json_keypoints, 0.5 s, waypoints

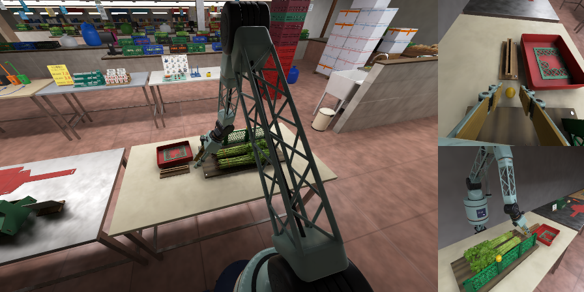R 746 169 33, 6 56 -83, 99 -10 0, 51. Camera 60 189 797, 71 -19 -68, -25 -97 0
{"arm": {"points": [739.2, 102.0, 132.6, 711.1, 172.7, 33.3, 781.7, 165.3, 33.4]}}

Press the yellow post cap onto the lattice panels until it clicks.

{"arm": {"points": [739.5, 102.4, 112.5, 716.7, 172.9, 13.3, 777.1, 166.4, 13.4]}}
